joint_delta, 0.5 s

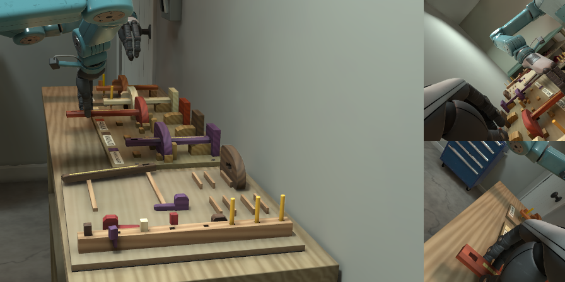R joints 111 8 -115 107 78 -27 22, 380 110 52, 4 5 -100, 7 100 5, 14, tips 14 31 124, 25 60 127, 6 62 125. L joints 65 53 -37 70 130 -88 -74, 523 289 164, 4 -53 -85, -6 85 -53, 5, tips 15 -37 124, 21 -56 125, 4 -57 125. Torso joints 270. Base. Camera 220 -1396 424, 30 91 -28, 95 -30 4

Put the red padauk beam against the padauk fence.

R493501501453583505400486t504515495i497488496m500495498 L500500500499500500500501t500500500i500500500m500500499 B500500500
